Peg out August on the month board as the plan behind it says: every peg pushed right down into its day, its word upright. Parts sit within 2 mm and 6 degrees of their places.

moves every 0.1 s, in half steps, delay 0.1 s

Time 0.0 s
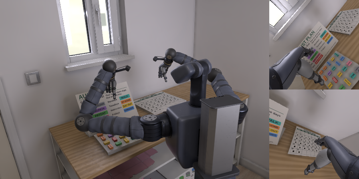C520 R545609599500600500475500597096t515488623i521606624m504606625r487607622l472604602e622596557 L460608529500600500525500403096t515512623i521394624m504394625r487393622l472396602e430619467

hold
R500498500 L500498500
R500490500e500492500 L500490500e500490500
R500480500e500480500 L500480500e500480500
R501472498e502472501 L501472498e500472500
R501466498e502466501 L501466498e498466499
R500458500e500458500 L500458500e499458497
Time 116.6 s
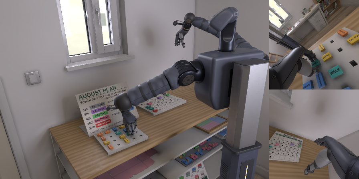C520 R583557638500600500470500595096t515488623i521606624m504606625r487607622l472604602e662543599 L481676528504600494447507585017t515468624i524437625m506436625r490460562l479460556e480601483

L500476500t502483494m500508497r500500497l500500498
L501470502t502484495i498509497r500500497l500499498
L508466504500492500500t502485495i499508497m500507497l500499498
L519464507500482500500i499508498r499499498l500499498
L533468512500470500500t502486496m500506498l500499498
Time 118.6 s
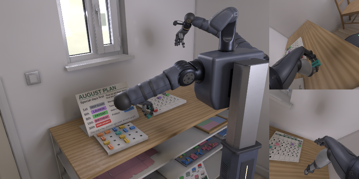C520 R583557638500600500470500595096t515488623i521606624m504606625r487607622l472604602e662543599 L514663567506600503421507439017t514469624i524437625m506436625r490457556l478459551e480600478

L498502585501444502500t501487496m500506498
L493502584501446502500t501488497m500505498
L489500590503448501500i499506498
L486498593503446501500t501489497
L484500600501442502500
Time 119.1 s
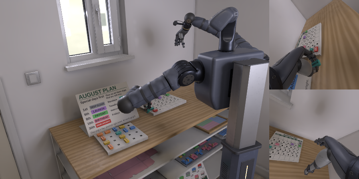C520 R583557638500600500470500595096t515488623i521606624m504606625r487607622l472604602e662543599 L513663588504600505456507411017t514469624i524437625m506436625r490457556l478459551e483608487

L483500604501440504500t501490497i500505499m500504499
L486500605501438504500
L488500605501436504500m500504498
L493502601501436504500
L498504593501438504500
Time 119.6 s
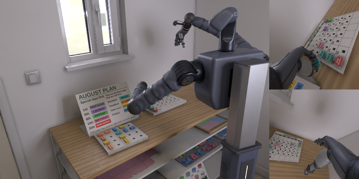C520 R583557638500600500470500595096t515488623i521606624m504606625r487607622l472604602e662543599 L509664617500600506516506401018t514469624i524437626m506436625r490457556l478459551e499623514

L505508580501444504500
L508512565501452502500t501489497m499505498
L508514544499464503500i499506498
L504512526499478504500
L504510511501490504500t502488497
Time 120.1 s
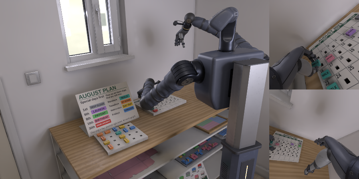C520 R583557638500600500470500595096t515488623i521606624m504606625r487607622l472604602e662543599 L510666635497600505556506417018t514469624i524437625m506436625r490457556l478459551e514625532

L501508504m500506498
L499506498t502487496i499507498
hold
L500500500
hold
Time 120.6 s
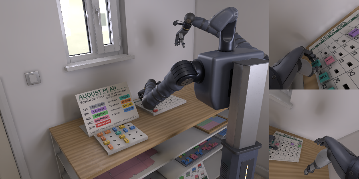C520 R583557638500600500470500595096t515488623i521606624m504606625r487607622l472604602e662543599 L510668636496600506558507419017t515469624i524437625m506436625r490457556l478459551e515626532

L500500500
L501508497500496500500
L503516497500494500500
L501518497500496500500
L502516499500498500500
L500514500
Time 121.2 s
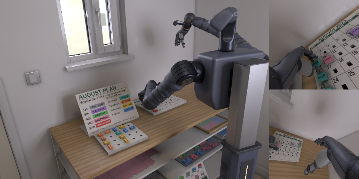C520 R583557638500600500470500595096t515488623i521606624m504606625r487607622l472604602e662543599 L510671635496600506560507421017t515469624i524437625m506436625r490457556l478459551e517627532

L500512500
L500508500
hold
hold
hold
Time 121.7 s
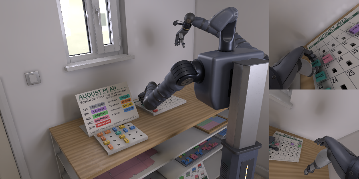C520 R583557638500600500470500595096t515488623i521606624m504606625r487607622l472604602e662543599 L510673635496600506561507421017t515469624i524437625m506436625r490457556l478459551e517627532

L500504500
L500510500
L500512500
L500510500
L500508500
Lt501491498i499505499m500504499
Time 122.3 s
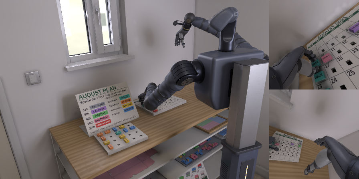C520 R583557638500600500470500595096t515488623i521606624m504606625r487607622l472604602e662543599 L510676636496600506560507421017t515469624i524437625m506436625r490457556l478459551e518628532

Lt500497500i500502500m500501500
L502502499t500501500i500499500m500499500
L501494497t500502500i500498500m500498500
L499486498t500503500i500497500m500497500
L500474500t500504500i500496500m500496500
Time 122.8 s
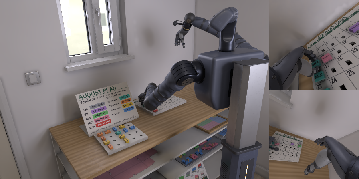C520 R583557638500600500470500595096t515488623i521606624m504606625r487607622l472604602e662543599 L510675635496600505561507421022t514471624i524435626m506434625r490457556l478459551e518628532

L501466497i500496500m500497500r500500501l500500501
L505462488500508500500r500500503
L508464474500516500500t501501500r500501503l501502505
L516472453500528500500t501501500r500502507l500501503e454500450
L523478434500540500500i499500500l501502504
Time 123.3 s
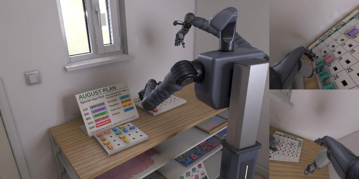C520 R583557638500600500470500595096t515488623i521606624m504606625r487607622l472604602e662543599 L511667633496600506556507417029t515475624i524431626m506431625r490458559l478459553e514627529

L527484416499552498500r500500504l501502503
L531492406499560498500r500500502l501501503
L529496402500562500500r500500502
L526500405499562498500
L522500407497562499500l500500501
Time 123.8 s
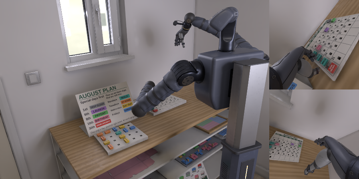C520 R583557638500600500470500595096t515488623i521606624m504606625r487607622l472604602e662543599 L519663610498600508512508401030t515475624i523431626m506431625r490460565l479461558e498625506

L519500410499560498500
L514500413499560498500
L509500417499560498500
L505500423499556498500
L500500429499552498500
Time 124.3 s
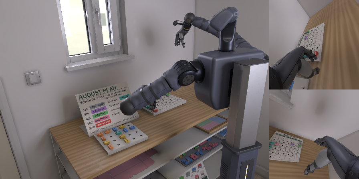C520 R583557638500600500470500595096t515488623i521606624m504606625r487607622l472604602e662543599 L524663584502600507452507413030t515475624i523431626m506431625r490459566l479461559e483607485

L496500434499550498500
L490502436497552499500
L485502435499554498500
L482500437499556498500
L473500435500558500500
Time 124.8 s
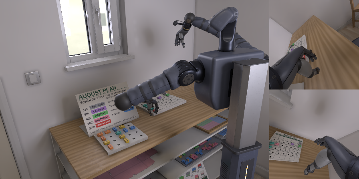C520 R583557638500600500470500595096t515488623i521606624m504606625r487607622l472604602e662543599 L522663566506600504417507445030t515475624i523431626m506431625r490459566l479461559e479598478

L465500436500562500500
L457500438500562500500
L450500443498562501500
L441500448498562501500
L434500452497562499500
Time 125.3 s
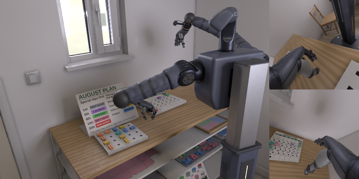C520 R583557638500600500470500595096t515488623i521606624m504606625r487607622l472604602e662543599 L513663550506600501400507493030t515475624i523431626m506431625r490459566l479461559e479595477

L425502455497560499500
L415502458498560501500
L406502463499560503500
L402502469499560503500
L400506476498556501500
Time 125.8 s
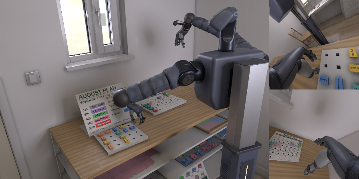C520 R583557638500600500470500595096t515488623i521606624m504606625r487607622l472604602e662543599 L489663537506600497415507552030t515475624i523431626m506431625r490459566l479461559e478597483

L399510480498552501500e500504534
L407516486498544501500e498494534
L419518490499536503500e498494534
L442520496501526502500e500498527
L463520497501516502500e500498521
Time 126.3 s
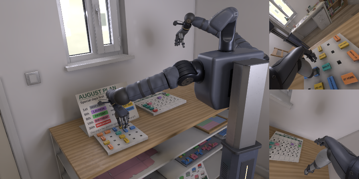C520 R583557638500600500470500595096t515488623i521606624m504606625r487607622l472604602e662543599 L465667533505600494443508582030t515475624i523431626m506431625r490459566l479461559e478596491

L480516498
L494510500
hold
L500502500
hold
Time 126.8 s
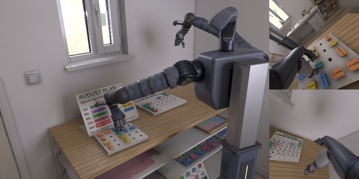C520 R583557638500600500470500595096t515488623i521606624m504606625r487607622l472604602e662543600 L462670533504600494447507584030t515475624i523431626m506431625r490459566l479461559e478597493

L500500500500502500500
hold
hold
L500510500
L500520500
L502524499500502500500
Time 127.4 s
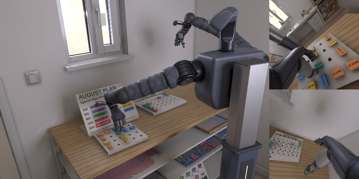C520 R583557638500600500470500595096t515488623i521606624m504606625r487607622l472604602e662543600 L462672533504600494448507585030t515475624i523431626m506431625r490459566l479461559e479598493

L500520500t500496500i500505500m500504500
L500514500t500495500i500506500m500505500
L500508500t500495500i500506500m500505500
Lt500499500i500502500m500501500
Lt501492498i500505499m500503499r500500499l500499499
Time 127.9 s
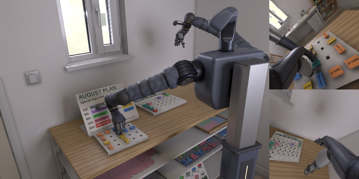C520 R583557638500600500470500595096t515488623i521606624m504606625r487607622l472604602e662543600 L462676533504600494448507585020t515471624i524436626m506436625r490459566l479461559e480599494

Lt502482495i499509497m500508497r500500497l500499498
Lt502478492i498512496m500510496l501500497
Lt502481493i498510496m499508496r500500497l501500497
L500492500t501482495i499511497m499509497r500500497
L500484500t501484495i499510497m499508497r500500497l500500498
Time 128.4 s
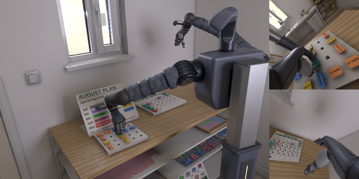C520 R583557638500600500470500595096t515488623i521606624m504606625r487607622l472604602e662543600 L462676533504600494448507585017t515469624i523437625m506437625r490460562l479461556e480599494

L500476500r500500497l500500498
L504470501500498500500t502485496i499508498m500506498r500500497l500499498
L513466502500494500500t501487496i499507498l500499498
L528464503500488500500t501489497m500505498r499499498l500499498
L551468509500480500500t501490497i499506498m500504498
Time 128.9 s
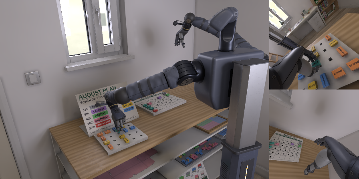C520 R583557638500600500470500595096t515488623i521606624m504606625r487607622l472604602e662543600 L464668533504600495446507584017t515469624i524438626m506437625r491460558l479460552e478596491

L570474515500470500500t501491498m500504499r500499498l500499499
L585484523500460500500t501492498i499505499r500499499
L595492528499452498500t501490498
L598498536499446498500t502490498r500498499e500498485
L595500541499444498500t501492498e499498490
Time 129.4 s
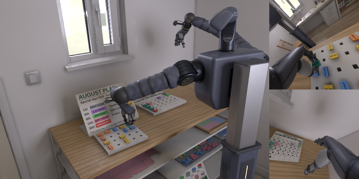C520 R583557638500600500470500595096t515488623i521606624m504606625r487607622l472604602e662543600 L482663538505600496424506564018t515470624i524438626m506437625r490458557l478459551e478595487

L589498547501440497500t501493498i499504498m500503499r500499500
L582500553501438497500t501495499m500502499r500501501l500500501
L570500560502438499500t501496499i500503499m500501499r500501502l500501502
L560500563502438499500t501493498i500504499m500502499r500501502
L551500566502438499500t501490497i499505499m499504499l501500500
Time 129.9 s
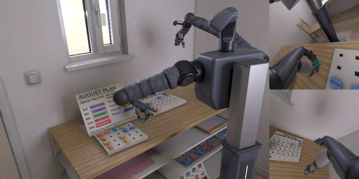C520 R583557638500600500470500595096t515488623i521606624m504606625r487607622l472604602e662543599 L505663551506600499401506515019t515471625i524437625m507437625r490458557l478459552e478596485

L541502569502438499500t501489497i499506499r499499499
L532500574502436499500t501488497i499507498m500505498l500499499
L525500576502436499500m500505498r500499498l500499499
L517500579502438499500t501489497
L511500580502440499500t501490497i499506498m500504498
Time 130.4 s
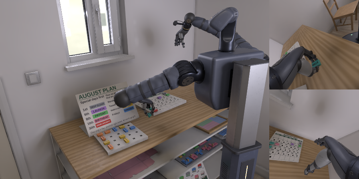C520 R583557638500600500470500595096t515488623i521606624m504606625r487607622l472604602e662543599 L516663570506600502409507458018t515470624i524438626m506437625r490457557l478458552e479599486

L503500581503442501500
L498502578501444502500i499505499e507510534
L495500575503446501500t501488497i499506499
L492500574503448501500t501487496i499507498m499505498
L490502575503450501500
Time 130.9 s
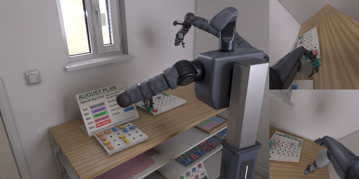C520 R583557638500600500470500595096t515488623i521606624m504606625r487607622l472604602e662543600 L516663591504600505443507418018t515470624i524437626m507437625r490457556l478458551e481603494

L487500578501448502500t501488497
L482500581501444502500
L478500589501442502500
L478502593501440502500
L476500596501438504500
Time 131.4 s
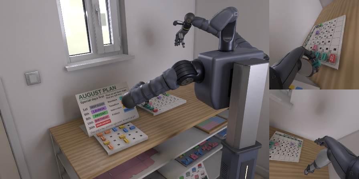C520 R583557638500600500470500595096t515488623i521606624m504606625r487607622l472604602e662543599 L512663614502600506494506400018t515470624i524438626m506437625r490457556l478458551e490613512

L474504597501438504500
L472506595501438504500
L477510585501444502500t502489497i499506498m500504499
L482510573501452502500
L487512550501466504500
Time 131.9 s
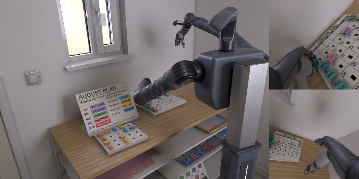C520 R583557638500600500470500595096t515488623i521606624m504606625r487607622l472604602e662543599 L506665637499600506543506410018t515470624i524438626m506437625r490457556l478458551e504617531

L491512532501478504500t501489497
L494512514
L497508505
hold
L500502500
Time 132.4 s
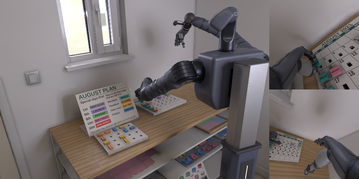C520 R583557638500600500470500595096t515488623i521606624m504606625r487607622l472604602e662543599 L504668645496600506558507419018t515470624i524438626m506437625r490457556l478458551e513615541

hold
hold
L501508497
L501516497
L501518497
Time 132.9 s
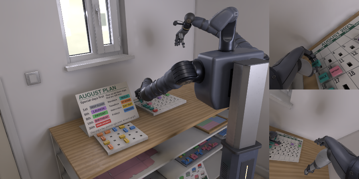C520 R583557638500600500470500595096t515488623i521606624m504606625r487607622l472604602e662543600 L504669645496600506558507419018t515470624i524438626m506437625r490457556l478458551e513616541

L500516500
L500516500
L502514499
hold
hold
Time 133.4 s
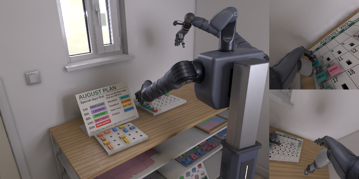C520 R583557638500600500470500595096t515488623i521606624m504606625r487607622l472604602e662543600 L504673644496600506558507419018t515470624i524438626m506437625r490457556l478458551e515617541

hold
L500506500
L500512500
L502512499
L502510499
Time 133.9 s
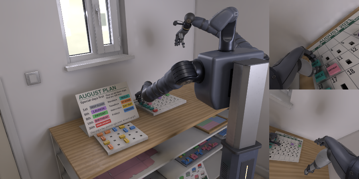C520 R583557638500600500470500595096t515488623i521606624m504606625r487607622l472604602e662543600 L504675644496600506558507419018t515470624i524438626m506437625r490457556l478458551e516617541

L500508500
Lt501492498i499505499m500503499
Lt500497500i500502500m500501500
L500500500t500501500i500499500m500499500
L500494500t500502500i500498500m500498500
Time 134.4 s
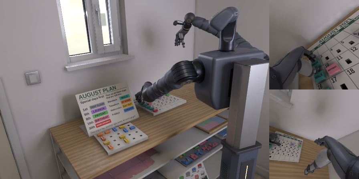C520 R583557638500600500470500595096t515488623i521606624m504606625r487607622l472604602e662543600 L504676644496600506558507419019t515471624i524436626m506436625r490457556l478458551e516618541

L501486497t500503500i500497500m500497500
L499474498t500504500i500496500m500496500e485490499
L499464498i500496500r500501502l501502502
L503458489500506500500m500498500r500502506l500501503
L508458472500516500500t500501500m500499500r500501505l500502506
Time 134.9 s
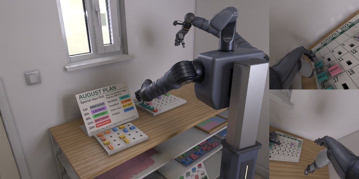C520 R583557638500600500470500595096t515488623i521606624m504606625r487607622l472604602e662543599 L504668643496600506557507418029t515475624i524431626m506431625r490458559l479460553e512616540

L509458449500530500500
L513458429500542500500r500500502l500500503
L513462410499550498500r500500502l500500502
L511466398497554499500i500500499
L505470391497556499500r500500502e422460395
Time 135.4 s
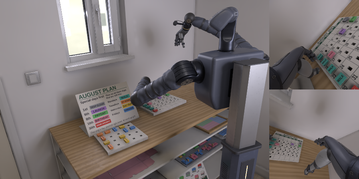C520 R583557638500600500470500595096t515488623i521606624m504606625r487607622l472604602e662543599 L507658623498600507522507403030t515475624i524431626m506431625r490459564l478461559e494615518

L498474389499554498500l501500501e428446395
L488478390499550498500r500501501
L480480391499548498500r500501501
L470482394499544498500
L461484397499538498500
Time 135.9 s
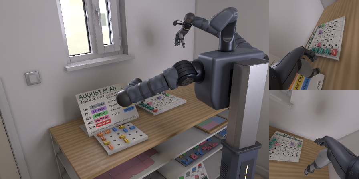C520 R583557638500600500470500595096t515488623i521606624m504606625r487607622l472604602e662543599 L505653597500600507480507402030t515475624i524431625m506431625r490459565l479461560e481602495

L454490401499534498500
L447492406499530498500
L442494411499526498500
L438498417499524498500
L434502420500522500500
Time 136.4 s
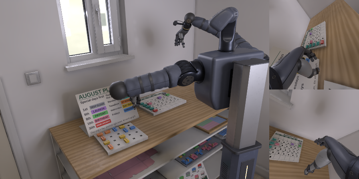C520 R583557638500600500470500595096t515488623i521606624m504606625r487607622l472604602e662543599 L492650571503600506453507412030t515476624i524431625m506431625r490460566l479461560e476582474

L431504421500518500500
L427508423500518500500
L422512422500520500500
L420514423500520500500
L421518425498520501500
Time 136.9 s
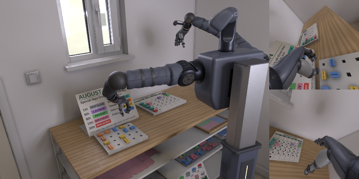C520 R583557638500600500470500595096t515488623i521606624m504606625r487607622l472604602e662543599 L470653548504600506436508423030t515476624i524431625m506431625r490460566l479461560e477568466

L422522426498520501500
L422526426500520500500
L420532427498522501500
L422538428498524501500
L432542438498524501500
